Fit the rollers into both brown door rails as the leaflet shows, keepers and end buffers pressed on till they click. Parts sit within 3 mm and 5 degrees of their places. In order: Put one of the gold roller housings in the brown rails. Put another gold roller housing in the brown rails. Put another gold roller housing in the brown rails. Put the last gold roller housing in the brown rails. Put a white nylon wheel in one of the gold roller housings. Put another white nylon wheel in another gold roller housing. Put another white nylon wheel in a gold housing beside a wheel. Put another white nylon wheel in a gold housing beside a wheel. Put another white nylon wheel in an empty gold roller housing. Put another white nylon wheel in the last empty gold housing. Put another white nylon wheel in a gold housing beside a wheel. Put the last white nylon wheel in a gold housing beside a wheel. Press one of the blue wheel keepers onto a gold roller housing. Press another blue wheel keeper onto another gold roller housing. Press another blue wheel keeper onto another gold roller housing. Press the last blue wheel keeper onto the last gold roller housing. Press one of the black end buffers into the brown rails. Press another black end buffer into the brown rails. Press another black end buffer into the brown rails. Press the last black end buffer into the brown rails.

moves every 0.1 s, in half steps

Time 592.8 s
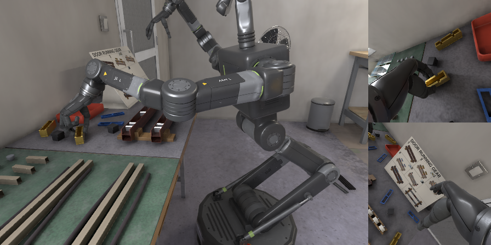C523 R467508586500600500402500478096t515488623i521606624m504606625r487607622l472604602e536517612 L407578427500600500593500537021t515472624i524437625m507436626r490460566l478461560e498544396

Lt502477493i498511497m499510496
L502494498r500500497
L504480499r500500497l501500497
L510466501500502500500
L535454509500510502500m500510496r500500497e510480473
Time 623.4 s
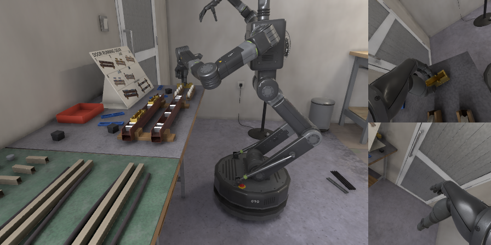C523 R549484722500600500401500516096t515488623i521606624m504606625r487607622l472604602e633485717 L500578601500600500512500401022t515472625i524436626m507436627r490460566l478461560e529550508

Lt501485496i499506498m499506497r500499498l501499498
Lt502476493i498508497m499508496r500500497
Lt503476492i498509497m499509496l501499497
L500494500i498511496m500511495r500500497
L500480498r500500497l500500498
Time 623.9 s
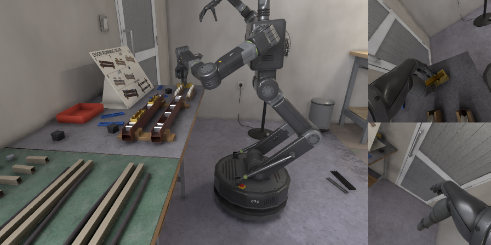C523 R549484722500600500401500516096t515488623i521606624m504606625r487607622l472604602e633485717 L500578600500600500512500401019t515470624i523436626m506436625r490460562l479460556e529550508

L499460494500498500500t502478493r500500497l500500498
L497438475500492500500m499511496r500500497l500500498
L497426451500484500500
L493432420500474500500r500499497l500499498
L492450398500468500500
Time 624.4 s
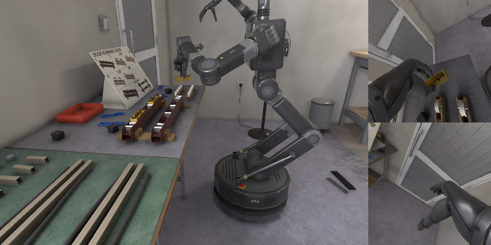C523 R549484722500600500401500516096t515488623i521606624m504606625r487607622l472604602e633485716 L499563590500600500524500403019t515471624i523437625m506437626r490459559l478460553e529545501

L489470386500464500500
L488482383500462500500r500499498l500499498
L488490383500462498500
L488494383500462498500
L488494381500462500500r500499499
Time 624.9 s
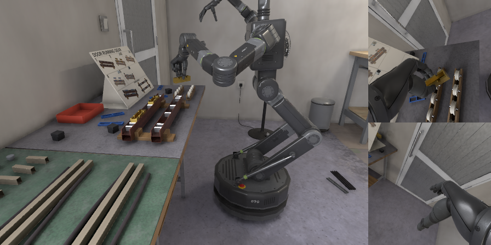C523 R549484722500600500401500516096t515488623i521606624m504606625r487607622l472604602e633485717 L496560562500600501553500416019t515471624i523437625m506437626r490458556l478458551e541540479

L488494381498462500500
L488494381498462500500
L488496381500462500500
L488496381500462500500
L488494383500462500500
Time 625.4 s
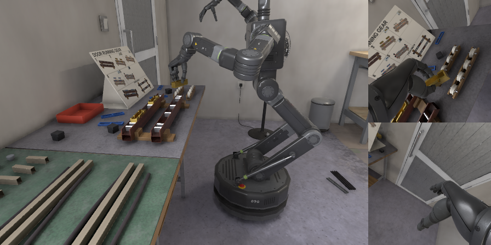C523 R549484721500600500401500516096t515488623i521606624m504606625r487607622l472604602e633485717 L494559533500600500578500437019t515471624i523437625m506437626r490458556l478458551e560531461

L488494383498462500500
L488494383498462500500
L488494383498462500500
L488494383500462500500
L487496385500462500500
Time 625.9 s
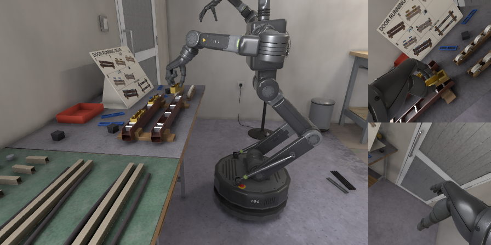C523 R550484721500600500401500516096t515488623i521606624m504606625r487607622l472604602e633485717 L491558504500600500594500465019t515471624i523437625m506437626r490458556l478458551e577516452

L489498391500464500500
L490504412498472500500
L495514437498480500500
L496520467
L498520488500496500500
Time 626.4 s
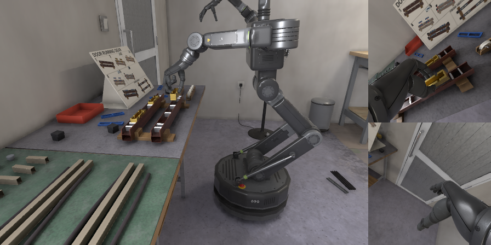C523 R550484721500600500401500516096t515488623i521606624m504606625r487607622l472604602e633485717 L490560488500600500598500483019t515471624i523437625m506437626r490458556l478458551e584506450

L498514500
hold
hold
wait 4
Lt501478493r499499500
hold
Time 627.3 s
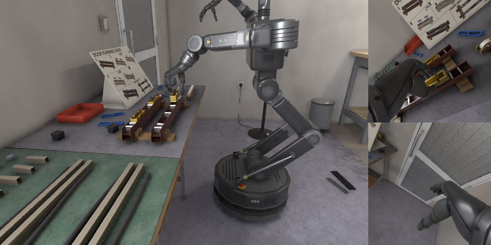C523 R550484721500600500401500516096t515488623i521606624m504606625r487607622l472604602e633485717 L490562488500600500599500483019t514471624i523437625m506437626r490457556l478458551e584507450

L498498502
hold
hold
hold
L500504502501498510500e510492499
L500508502501496520500
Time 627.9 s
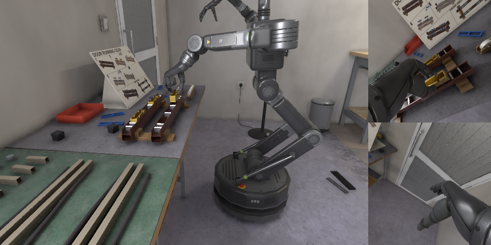C523 R549484721500600500401500516096t515488623i521606624m504606625r487607622l472604602e633485717 L490562488498600500599502483019t514471624i523437625m506437626r490457556l478458551e584506450

L504510503501496522500
L506510501502498518500
L506510501
L504506501
L504500501
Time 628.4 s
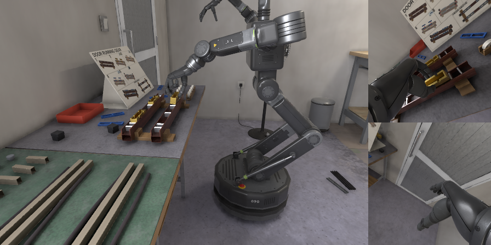C523 R550484721500600500401500516096t515488623i521606624m504606625r487607622l472604602e633485716 L490565489486599500598514485019t514471624i523437625m506437626r490457556l478458551e589502450

L504500499
L504502499
L500504500
L494508501499500494500
L490510501498500488500
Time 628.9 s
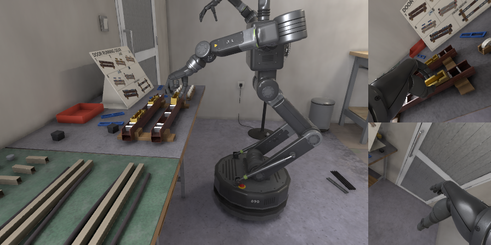C523 R550484721500600500401500516096t515488623i521606624m504606625r487607622l472604602e633485716 L491565488487599500598513485019t514471624i523437625m506436626r490457556l478458551e589502450

L490512501498500484500
L492512501498502486500
L494512501498500488500
L496510501497500490500
L496506501
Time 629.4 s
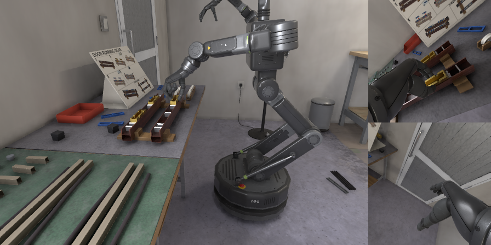C523 R550484721500600500401500516096t515488623i521606624m504606625r487607622l472604602e633485716 L490568489498600498599502485019t514471624i523437625m506437625r490457556l478458551e583508450

hold
hold
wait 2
L498496500
L498486500
L498476502t503477492i499510497m500511495
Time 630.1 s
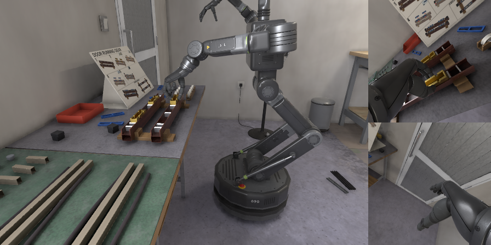C523 R550484721500600500401500516096t515488623i521606624m504606625r487607622l472604602e633485716 L490568489499600498599501485019t514471624i523437625m506437626r490457556l478458551e583509450

L500470502
L500472502
L498474500
hold
hold
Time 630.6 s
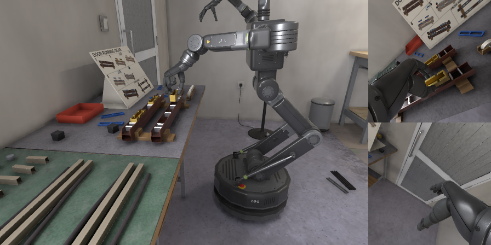C523 R550484721500600500401500516096t515488623i521606624m504606625r487607622l472604602e633485716 L490562489499600498599501485019t514471624i524437625m507436625r490457556l478458551e584508450

hold
L500498500
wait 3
L500504498503500508500
L503508496504498517500
L505512497505498519500t503478493
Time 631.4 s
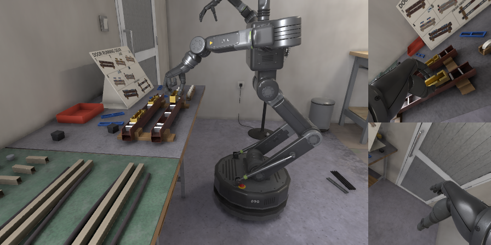C523 R549484721500600500401500516096t515488623i521606624m504606625r487607622l472604602e633485716 L490563488492600500599508485019t514471624i524437625m507436625r490457556l478458551e586505450

L506512499504500517500
L504508501
L504504501
L504500499
L506500499500500500500
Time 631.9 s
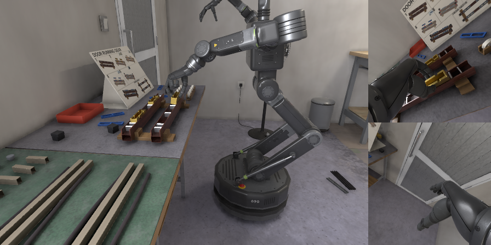C523 R550484721500600500401500516096t515488623i521606624m504606625r487607622l472604602e633485716 L491565488486599501598514485019t515471624i524437625m507437625r490457556l478458551e589501450

L504502499
L500506500
L494508499499500494500
L492510501498500488500
L494508501500500488500
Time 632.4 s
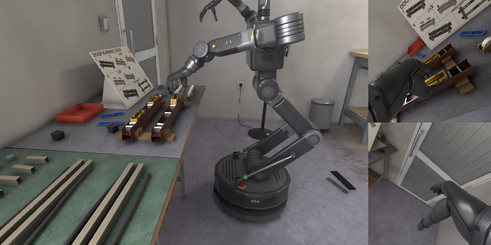C523 R550484721500600500401500516096t515488623i521606624m504606625r487607622l472604602e633485716 L491566488491600500598509485019t515470624i524437625m507436625r490457556l478458551e588502450

hold
hold
hold
L496504501499500496500
L494510501497500492500
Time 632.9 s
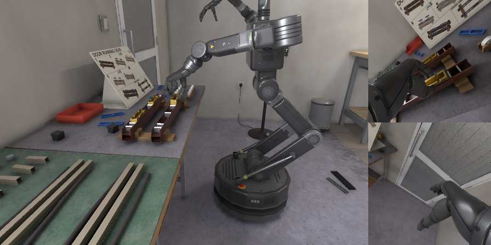C523 R550484721500600500401500516096t515488623i521606624m504606625r487607622l472604602e633485716 L490567488494600500599506485019t515471624i524437625m507436625r490457556l478458551e586504450

L494512501498500488500
L496510501497500490500
L496506501499500494500
hold
hold
hold
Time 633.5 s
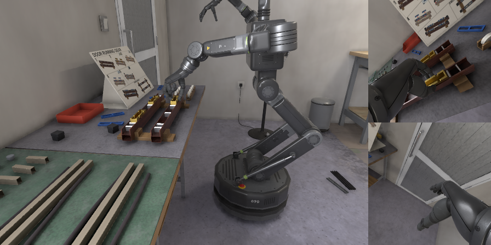C523 R550484721500600500401500516096t515488623i521606624m504606625r487607622l472604602e633485716 L490568488499600499599501485019t515471625i524437625m507437625r490457556l478458551e583509450

hold
R498500502
R497506506498502500500
R498516514498504500500
R497530522496508501500e503526508
R494544529494510501500e505536511
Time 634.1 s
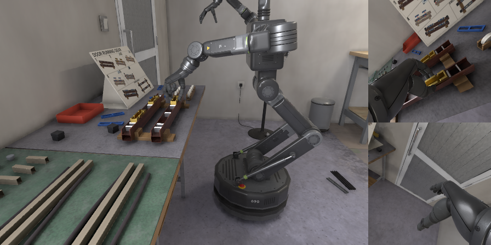C523 R550488724499600498402499519096t515488623i521606624m504606625r487607622l472604602e633488717 L490568488499600499599501485019t515471625i524437625m507437625r490457556l478458551e583509450

R489558533492510501500e502546512
R482568532490510499500e492556515
R472576524490510499500e484564516
R461582517490508499500e472564516
R449584503e466564515 Lt504477493m499510497
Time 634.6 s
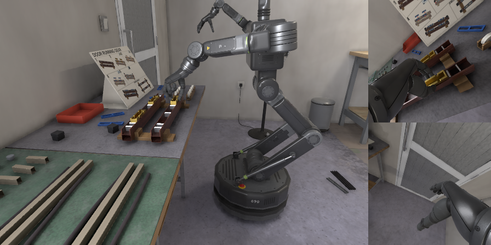C523 R544506730499599489404502527096t515488623i521606624m504606625r487607622l472604602e630502721 L490569488499600499599501485019t515471625i524437625m507437625r490457556l478458551e583508450

R437580489496500497500e454558512
R427572476e442554512
R420562463500496498500e434544507
R417550454504492499500e433530505
R419536446508490499500e431518501
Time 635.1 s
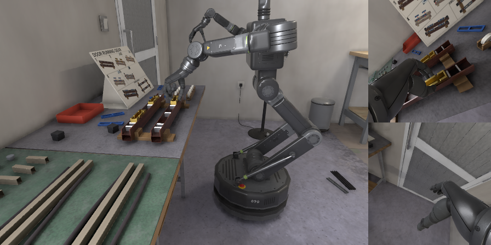C523 R526522723501599490403503524096t515488623i521606624m504606625r487607622l472604602e617514723 L490568488499600499599501485019t515471625i524437625m506437625r490457556l478458551e583508450

R423524445512490500500e436516497
R431514444512490502500e440506496
R444510452510492501500e452500495
R457506462510494501500e460500495
R470498472508496503500e474494496
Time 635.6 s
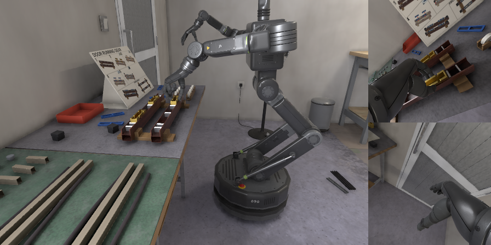C523 R512525712501600499401501517096t515488623i521606624m504606625r487607622l472604602e602516722 L490568488499600499599500485019t515471625i524437625m506437625r490457556l478458551e583508450

R482498483
R493500493502498500500
Lt503476492m500508497
hold
hold
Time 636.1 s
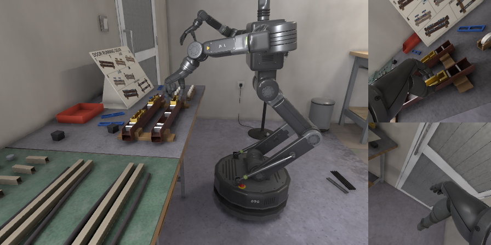C523 R511525710500600500401500516096t515488623i521606624m504606625r487607622l472604602e600515722 L490569488499600499599501485019t515471625i524437625m506437625r490457556l478458551e583508450

Rt501500500i500501500
Rt520512503i501507497m500504500r500501500
Rt550542495i502517492m500514497r499509497l499502499
Rt559572477i504532479m500534488r498516493l495508495
Rt535589458i505530478m500534485r496530483l491514489
Rt495579455m501529482l490515486
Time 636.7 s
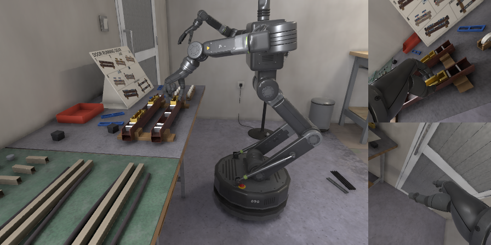C523 R511525710500600500401500516066t579554604i525632609m504637616r485624614l467611598e601515722 L490569488499600499599501485019t515471625i524437625m507437625r490457556l478458551e583508450

Ri502509491r497520484l493510490
Rt482521488i500504496m500508492l496506493
Rt493502500i496490508m499493506r499502497l499502497
Rt496485509i491460523m499452522r501473516l500490508
Rt488470513i491428525m500407504r504422514l507453518
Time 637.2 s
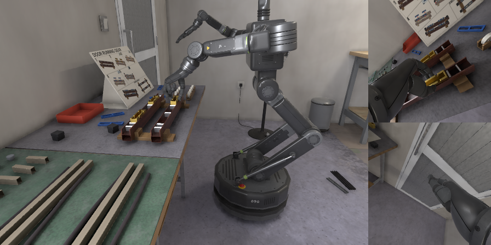C523 R511525710500600500401500516025t558600578i524634607m504647609r483642601l461621588e601515722 L490569488499600499599501485019t515471625i524437625m507437625r490457556l478458551e583508450

Rt477458507i495427513m502406465r507403476l514424495
Rt468457495i500447500m503442452r506428450l515432467
Rt477470493i501473496m502482467r504472457l517466459
Ri500491498l508494475
Ri500497499m500499495r500500494l500500491
